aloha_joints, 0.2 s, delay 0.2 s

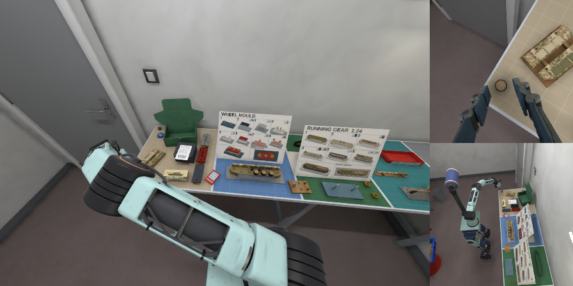R joints -78 68 -29 59 25 37 8, 394 663 87, 30 27 -92, 71 -71 2, 45. Torso joints 409. Base. Head 6 46. Camera 0 144 746, 69 7 -72, 10 -100 0
[-1.361, 1.180, -0.500, 1.029, 0.444, 0.638, 0.142, 0.33, 0.409, 0.000, 0.000, 0.000, 0.099, 0.800]

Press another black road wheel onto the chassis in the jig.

[-1.392, 1.246, -0.547, 1.018, 0.500, 0.580, 0.215, 0.33, 0.408, 0.000, 0.000, 0.000, 0.099, 0.800]
